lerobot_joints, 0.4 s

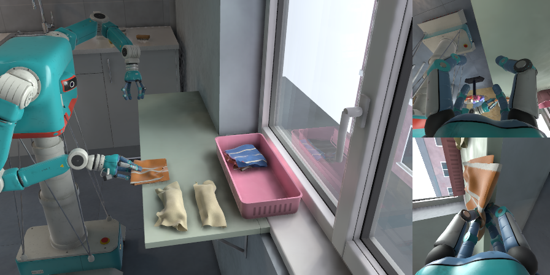R joints -25 16 -11 131 -8 -32 -115, 386 -292 12, 94 3 -33, -26 70 -67, 3, tips 0 -5 125, 12 0 125, 0 12 126, -5 0 127. L joints 75 80 -84 125 -81 54 87, 370 246 89, -1 -35 -94, 85 49 -19, 69, tips 0 41 123, 42 0 123, 0 -41 123, -41 0 123. Torso joints 388. Base. Camera 473 -1494 768, 12 88 -47, 99 -14 -1
{"right_j1.pos": -25.2, "right_j2.pos": 15.5, "right_j3.pos": -11.5, "right_j4.pos": 130.9, "right_j5.pos": -8.4, "right_j6.pos": -31.9, "right_j7.pos": -115.5, "right_grip.pos": 3, "right_thumb_x.pos": 0.0, "right_thumb_y.pos": -5.1, "right_thumb_z.pos": 124.7, "right_index_x.pos": 12.3, "right_index_y.pos": 0.0, "right_index_z.pos": 124.7, "right_middle_x.pos": 0.0, "right_middle_y.pos": 11.8, "right_middle_z.pos": 126.2, "right_ring_x.pos": -5.2, "right_ring_y.pos": 0.0, "right_ring_z.pos": 127.5, "left_j1.pos": 75.2, "left_j2.pos": 80.5, "left_j3.pos": -84.1, "left_j4.pos": 124.9, "left_j5.pos": -81.0, "left_j6.pos": 54.3, "left_j7.pos": 86.9, "left_grip.pos": 55, "left_thumb_x.pos": 0.0, "left_thumb_y.pos": 41.3, "left_thumb_z.pos": 122.8, "left_index_x.pos": 41.6, "left_index_y.pos": 0.0, "left_index_z.pos": 122.8, "left_middle_x.pos": 0.0, "left_middle_y.pos": -41.4, "left_middle_z.pos": 122.8, "left_ring_x.pos": -41.4, "left_ring_y.pos": 0.0, "left_ring_z.pos": 123.1, "t1.pos": 388.3, "forward.pos": 0.0, "left.pos": 0.0, "turn_left.pos": 0.0}

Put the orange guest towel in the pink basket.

{"right_j1.pos": -23.1, "right_j2.pos": 16.7, "right_j3.pos": -11.2, "right_j4.pos": 133.6, "right_j5.pos": -6.9, "right_j6.pos": -37.3, "right_j7.pos": -115.1, "right_grip.pos": 0, "right_thumb_x.pos": 0.0, "right_thumb_y.pos": 17.9, "right_thumb_z.pos": 108.6, "right_index_x.pos": -19.7, "right_index_y.pos": 0.0, "right_index_z.pos": 102.7, "right_middle_x.pos": 0.0, "right_middle_y.pos": -21.2, "right_middle_z.pos": 101.3, "right_ring_x.pos": 30.8, "right_ring_y.pos": 0.0, "right_ring_z.pos": 101.5, "left_j1.pos": 75.3, "left_j2.pos": 80.5, "left_j3.pos": -84.1, "left_j4.pos": 124.9, "left_j5.pos": -81.0, "left_j6.pos": 54.3, "left_j7.pos": 86.9, "left_grip.pos": 55, "left_thumb_x.pos": 0.0, "left_thumb_y.pos": 41.5, "left_thumb_z.pos": 122.9, "left_index_x.pos": 41.9, "left_index_y.pos": 0.0, "left_index_z.pos": 122.9, "left_middle_x.pos": 0.0, "left_middle_y.pos": -41.6, "left_middle_z.pos": 122.7, "left_ring_x.pos": -41.7, "left_ring_y.pos": 0.0, "left_ring_z.pos": 123.1, "t1.pos": 388.3, "forward.pos": 0.0, "left.pos": 0.0, "turn_left.pos": 0.0}
